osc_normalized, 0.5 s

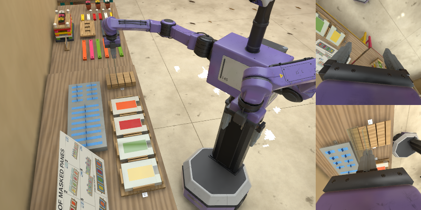R 304 -743 185, -1 0 -100, -83 55 1, 2. L 528 220 424, 0 0 -100, 0 100 0, 94. Base. Camera 1121 405 1054, -54 -50 -68, -70 72 2

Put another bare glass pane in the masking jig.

[0.344, 0.581, 0.068, -0.141, -0.250, -0.300, 0.99, 0.000, 0.000, 0.000, 0.000, 0.000, 0.000, -1.00, 0.000, 0.000, 0.000]
